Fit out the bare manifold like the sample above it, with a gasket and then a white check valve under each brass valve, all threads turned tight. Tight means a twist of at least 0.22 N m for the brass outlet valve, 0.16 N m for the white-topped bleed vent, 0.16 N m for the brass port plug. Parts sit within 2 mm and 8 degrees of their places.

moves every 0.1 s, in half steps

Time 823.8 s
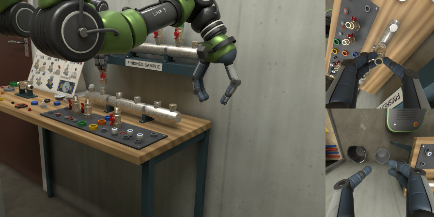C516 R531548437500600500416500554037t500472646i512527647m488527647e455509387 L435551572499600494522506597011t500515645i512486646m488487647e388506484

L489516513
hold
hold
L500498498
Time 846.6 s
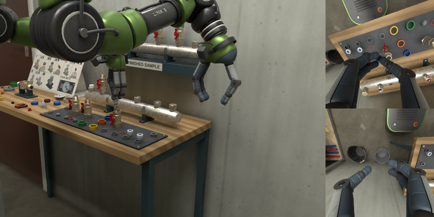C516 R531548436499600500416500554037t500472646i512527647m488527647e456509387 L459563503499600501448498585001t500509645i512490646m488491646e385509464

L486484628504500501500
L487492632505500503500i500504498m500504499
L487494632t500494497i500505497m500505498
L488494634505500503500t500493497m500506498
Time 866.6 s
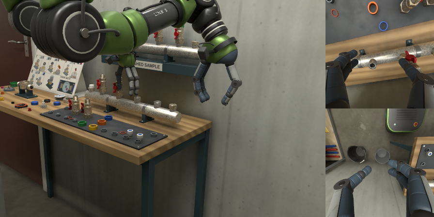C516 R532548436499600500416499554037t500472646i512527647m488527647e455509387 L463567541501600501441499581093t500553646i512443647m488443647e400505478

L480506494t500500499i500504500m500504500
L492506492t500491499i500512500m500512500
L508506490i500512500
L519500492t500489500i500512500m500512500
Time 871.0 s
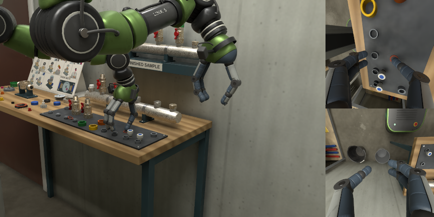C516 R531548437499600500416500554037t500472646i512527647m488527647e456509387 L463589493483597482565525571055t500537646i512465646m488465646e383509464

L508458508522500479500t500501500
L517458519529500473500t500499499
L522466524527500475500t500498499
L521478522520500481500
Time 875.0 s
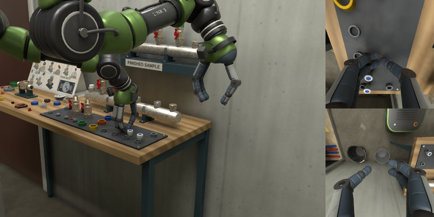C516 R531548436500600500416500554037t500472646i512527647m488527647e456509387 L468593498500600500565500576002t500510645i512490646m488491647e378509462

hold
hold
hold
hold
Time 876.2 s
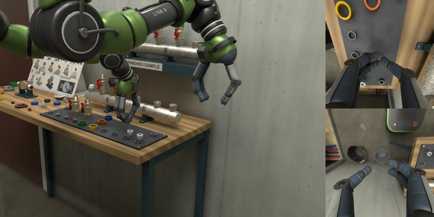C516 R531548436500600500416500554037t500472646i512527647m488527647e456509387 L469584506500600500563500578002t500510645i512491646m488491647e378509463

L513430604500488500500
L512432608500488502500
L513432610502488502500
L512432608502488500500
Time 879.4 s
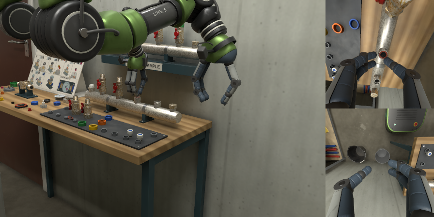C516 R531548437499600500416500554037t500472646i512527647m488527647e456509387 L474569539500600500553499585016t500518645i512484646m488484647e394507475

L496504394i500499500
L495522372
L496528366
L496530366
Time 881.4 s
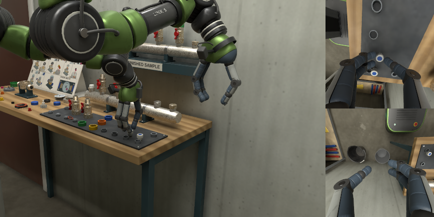C516 R531548437499600500416500554037t500472646i512527647m488527647e456509387 L473588487500600500554500584017t500518645i512484646m488484647e381509462

hold
hold
hold
Lt500496500i500505500m500505500
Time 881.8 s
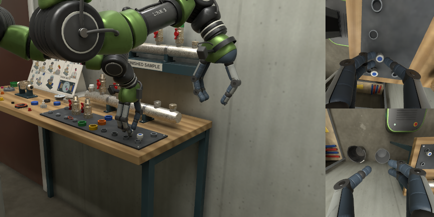C516 R531548436500600500416500554037t500472646i512527647m488527647e456509387 L473588487500600500554500584017t500518645i512484646m488484647e381509462

hold
Lt500496500i500505500m500505500
Lt500496500i500505500m500505500
Lt500496500i500505500m500505500
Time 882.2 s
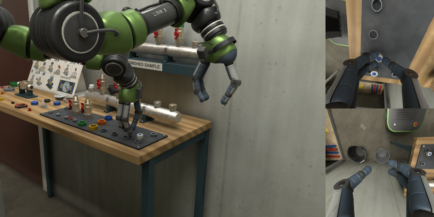C516 R531548436499600500416500554037t500472646i512527647m488527647e456509387 L473588487500600500554500584006t500513645i512489647m488489647e381509462

Lt500498500i500505500m500505500
Lt500501500i500506500m500506500
Lt500497499i500502499m500502499
Lt500493498i500503498m500503498
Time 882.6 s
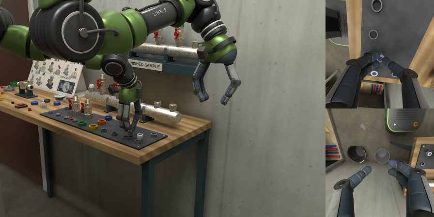C516 R531548436499600500416500554037t500472646i512527647m488527647e456509387 L473588487500600500554500584003t500513646i512492647m488492647e381509462

Lt500492497i500504497m500504497
L497490505
L497470515t500494498i500505498m500505498
L499454539t500493497i500506497m500506497
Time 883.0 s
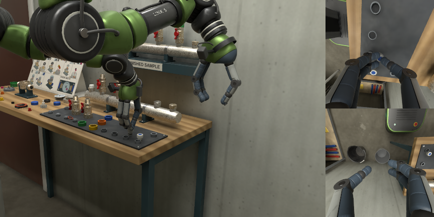C516 R531548436499600500416500554037t500472646i512527647m488527647e456509387 L473585488500600500554500584001t500510645i512492646m488492646e381509462

L500446570502500498500
L499450595503500497500
L498450609
L499452613505500497500
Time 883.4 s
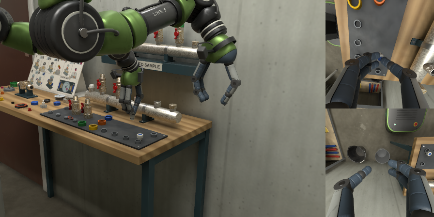C516 R531548436499600500416500554037t500472646i512527647m488527647e456509387 L473576504501600501554499584001t500510645i512492646m488493646e381509463

L499452613
L499452613505498497500
L499452613
L499452611506498499500
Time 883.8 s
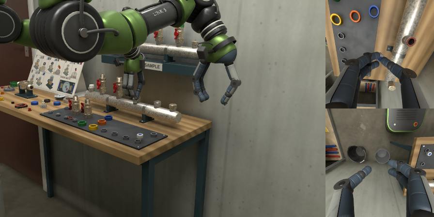C516 R531548436499600500416500554037t500472646i512527647m488527647e456509387 L474568524503600503553496585001t500510645i512492646m488493646e386509467

L498454609
L500460597504500499500
L499466578
L499476549
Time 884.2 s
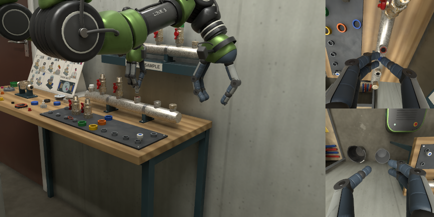C516 R531548437499600500416500554037t500472646i512527647m488527647e456509387 L474562539503600505553495585001t500510645i512492646m488493646e391507472

L498486525
hold
hold
hold
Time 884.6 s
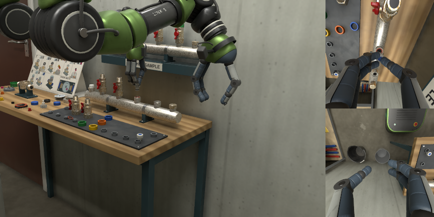C516 R531548436500600500416500554037t500472646i512527647m488527647e455509387 L474561542503600505553494585001t500510645i512492646m488493646e393507474

hold
L500516498
L500530498
L498538498
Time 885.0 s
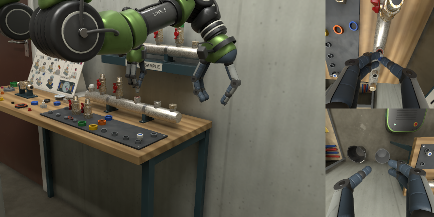C516 R531548436499600500416500554037t500472646i512527647m488527647e456509387 L474564542503600505553494585001t500510645i512492646m488493646e393507474

L498536498
L498532498
L498528498
L498518498
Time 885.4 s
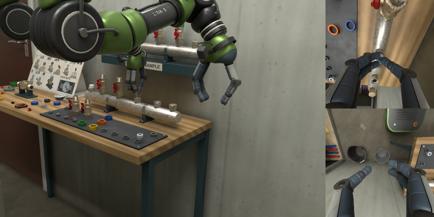C516 R531548436500600500416500554037t500472646i512527647m488527647e456509387 L474569542503600505553494585001t500511645i512493646m488493646e393507474

hold
hold
hold
L498500498t500494497i500504498m500504498
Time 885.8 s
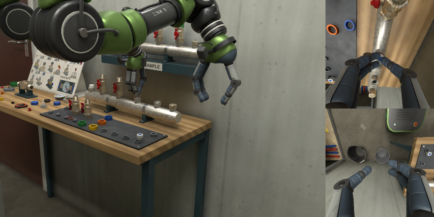C516 R531548436500600500416500554037t500472646i512527647m488527647e456509387 L474570542503600505553494585001t500511645i512493646m488493646e393507474

L498498498t500498499i500500499m500500499
L500494500495500503500t500502500i500495500m500495500
L500488502491500506500t500504501i500493501m500493501
L501488504491500504500t500505501
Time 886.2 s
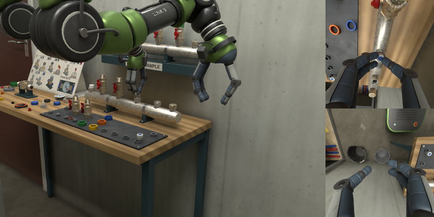C516 R531548437500600500416500554037t500472646i512527647m488527647e456509387 L474569543501600502553498585008t500513645i512488646m488488646e394507475

Lt500503501
Lt500501500
hold
hold
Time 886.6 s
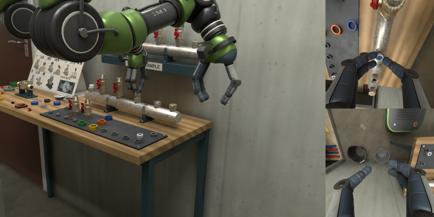C516 R531548436500600500416500554037t500472646i512527647m488527647e455509387 L474568543501600500553499585012t500515645i512486646m488486647e395506476

Lt500495500i500504500m500505500
hold
Lt500495500i500505500m500505500
Lt500495500i500505500m500505500
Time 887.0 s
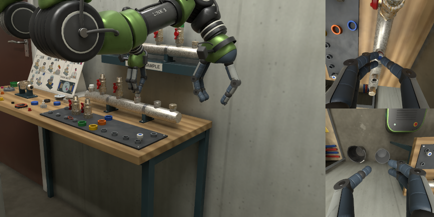C516 R531548436499600500416500554037t500472646i512527647m488527647e455509387 L474568543501600500553499585002t500510646i512490646m488491647e395506476

Lt500495500i500505500m500505500
Lt500496500i500505500m500505500
L498504498t500497499i500502499m500503499
L498512498t500491496i500507497m500508497
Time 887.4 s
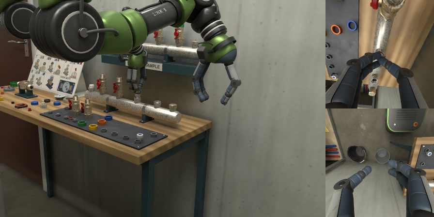C516 R531548436500600500416500554037t500472646i512527647m488527647e455509387 L474569543501600500553499585000t500506645i512495646m488495647e395506476

L498518498t500484491i500512494m500513493
L498524498t500480489i500515493m500516492
L497528497m500514493
L497532497
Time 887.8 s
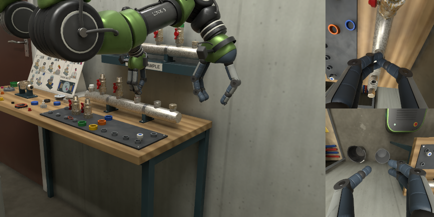C516 R531548436500600500416500554037t500472646i512527647m488527647e456509387 L475570543501600501553498585000t500502643i512498644m488498645e396506477

L495532495t500484491
hold
hold
hold
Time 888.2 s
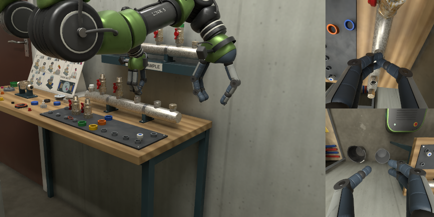C516 R531548436500600500416500554037t500472646i512527647m488527647e456509387 L475571543502600502553498585000t500501643i512498644m488499644e396506477

L495528495
hold
L495526495t500485492i500511495m500512495
L495518495t500493495i500504497m500505497
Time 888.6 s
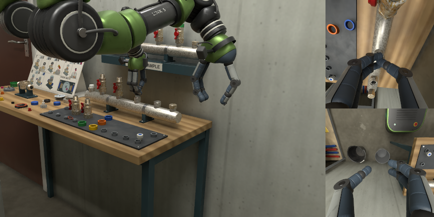C516 R531548436500600500416500554037t500472646i512527647m488527647e456509387 L475571543502600502553498585000t500501643i512498644m488499644e396506477

L495508495t500509501i500491501m500491501
L495498495t500520503i500481502m500481502
L495488497498500502500t500520503i500481503m500481503
L489468496t500518503i500483503m500483503
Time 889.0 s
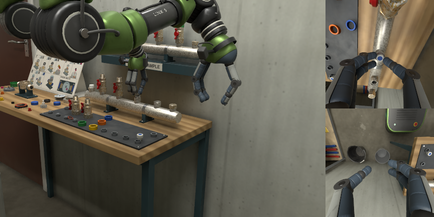C516 R531548437499600500416500554037t500472646i512527647m488527647e456509387 L474570543500600500553500585018t500519645i512483646m488483646e395506476

L476450495500498500500t500508501i500492501m500492501
L446454490500494500500t500502500i500498500m500497500
L416472484500492500500
L393492481500490500500t500499500
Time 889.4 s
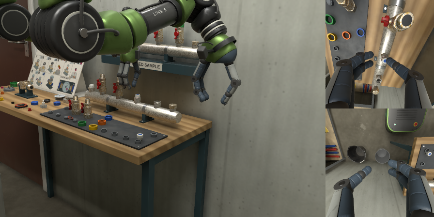C516 R531548436499600500416500554037t500472646i512527647m488527647e455509387 L465563541500600500550499587027t500523645i512478646m488478646e390508473

L381508480500490500500
L376516479500490500500
L378518479500490500500
L380518478500490500500
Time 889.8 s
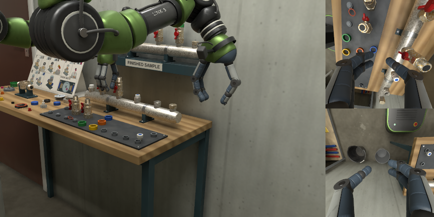C516 R531548437500600500416500554037t500472646i512527647m488527647e456509387 L444566538501600500545499589027t500522645i512478646m488478646e376509462

L386518479500490502500
L403516481
L427512486
L459506491
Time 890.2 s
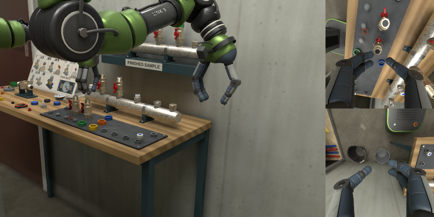C516 R531548436500600500416500554037t500472646i512527647m488527647e456509387 L428568535500600500541499591027t500522645i512478646m488478646e368509452

L481502496
L494500499500500500500
hold
hold
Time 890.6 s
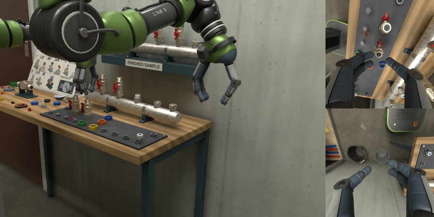C516 R531548437500600500416500554037t500472646i512527647m488527647e456509387 L427569535500600500541500591027t500522645i512478646m488478646e367508450

hold
L500520498500506500500
L500538498500514500500
L500552498
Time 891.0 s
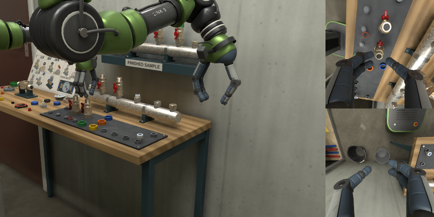C516 R531548437500600500416500554037t500472646i512527647m488527647e456509387 L427573535500600500546500589027t500522645i512478646m488478646e367508451

L500548498500508500500
L500534498
hold
hold
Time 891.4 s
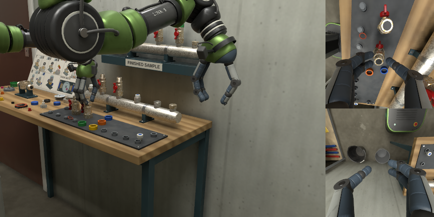C516 R531548437500600500416500554037t500472646i512527647m488527647e456509387 L427578535500600500547500588027t500522645i512478646m488478646e368509451

hold
hold
Lt500495500i500504500m500504500
hold
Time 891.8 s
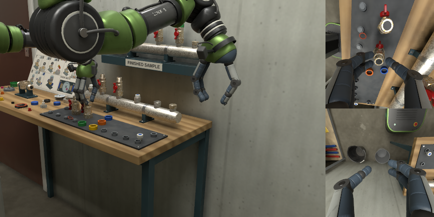C516 R531548437500600500416500554037t500472646i512527647m488527647e456509387 L427578535500600500547500588023t500520645i512480646m488480646e368509451

Lm500504500
Lt500495500i500504500m500504500
Lt500495500i500504500m500504500
Lt500495500m500504500
